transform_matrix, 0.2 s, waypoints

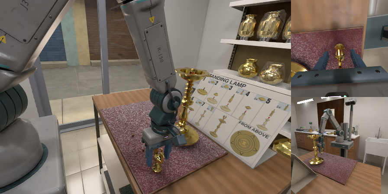R 441 -107 66, 0 0 -100, -100 4 0, 60. Camera 197 -387 447, 49 77 -40, 85 -52 6
matrix: -0.037 -0.999 -0.004 0.441 -0.999 0.037 0.005 -0.107 -0.005 0.005 -1.000 0.066; gripper: 0.060

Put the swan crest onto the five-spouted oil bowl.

matrix: -0.038 -0.999 -0.002 0.441 -0.999 0.038 0.003 -0.107 -0.003 0.002 -1.000 0.055
